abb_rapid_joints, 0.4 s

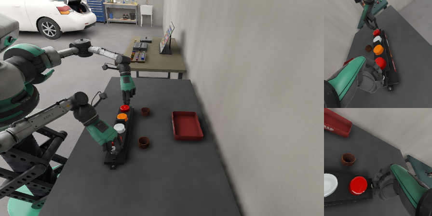R joints 112 50 -100 117 58 -88 96, 529 -173 84, 1 0 -100, 89 -46 1, 16, tips 16 31 124, 24 62 125, 6 62 124, -10 43 56, -22 42 51. L joints 107 58 -96 97 117 -60 -42, 529 172 83, 0 0 -100, -28 96 0, 16, tips 15 -31 124, 23 -62 125, 5 -62 125, -10 -43 56, -22 -42 51. Torso joints 199. Base. Camera 690 -605 596, 5 81 -58, 100 -2 5
T_ROB_R: MoveAbsJ [111.5,50.1,-99.8,117.1,58.5,-88.4,95.8], vmax, fine, tool0;
T_ROB_R: g_MoveTo 15.9;
T_ROB_R: Set_thumb [16.2,31.2,123.9];
T_ROB_R: Set_index [24.0,62.2,125.1];
T_ROB_R: Set_middle [5.7,61.9,124.4];
T_ROB_R: Set_ring [-10.3,43.3,55.8];
T_ROB_R: Set_little [-22.0,41.9,50.5];
T_ROB_L: MoveAbsJ [106.9,58.4,-95.9,96.7,117.1,-60.3,-42.3], vmax, fine, tool0;
T_ROB_L: g_MoveTo 16.3;
T_ROB_L: Set_thumb [15.2,-30.7,123.8];
T_ROB_L: Set_index [23.0,-62.4,124.6];
T_ROB_L: Set_middle [5.3,-61.7,124.6];
T_ROB_L: Set_ring [-10.4,-42.6,55.7];
T_ROB_L: Set_little [-22.0,-42.2,50.6];
Set_torso [199.5];
Set_base [0.0,0.0,0.0];

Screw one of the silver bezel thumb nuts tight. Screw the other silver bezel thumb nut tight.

T_ROB_R: MoveAbsJ [114.7,32.9,-104.7,99.3,75.4,-108.9,136.0], vmax, fine, tool0;
T_ROB_R: g_MoveTo 0.7;
T_ROB_R: Set_thumb [20.0,57.0,114.0];
T_ROB_R: Set_index [21.3,47.9,120.1];
T_ROB_R: Set_middle [5.2,51.7,120.5];
T_ROB_R: Set_ring [-10.5,43.5,55.7];
T_ROB_R: Set_little [-21.3,41.1,51.2];
T_ROB_L: MoveAbsJ [102.5,41.8,-90.8,72.5,128.2,-91.1,-89.4], vmax, fine, tool0;
T_ROB_L: g_MoveTo 0.8;
T_ROB_L: Set_thumb [15.3,-55.9,114.7];
T_ROB_L: Set_index [21.2,-49.5,120.6];
T_ROB_L: Set_middle [5.3,-49.3,119.7];
T_ROB_L: Set_ring [-10.6,-42.9,55.5];
T_ROB_L: Set_little [-21.5,-41.8,51.2];
Set_base [0.1,0.1,0.0];
